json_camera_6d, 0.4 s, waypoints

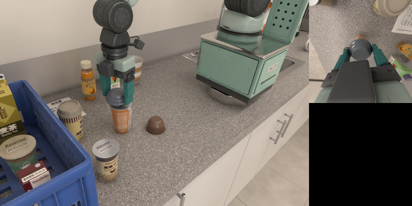R -108 -24 658, -4 83 55, -86 -32 41, 71. Camera 492, 5 -83 -56
{"arm": {"position": [-0.108, -0.024, 0.658], "rotation": [-0.514, 0.457, -0.726, -0.857, -0.316, 0.407], "gripper": 0.071}}

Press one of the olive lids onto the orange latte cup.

{"arm": {"position": [-0.107, -0.022, 0.663], "rotation": [-0.514, 0.455, -0.727, -0.857, -0.317, 0.407], "gripper": 0.064}}
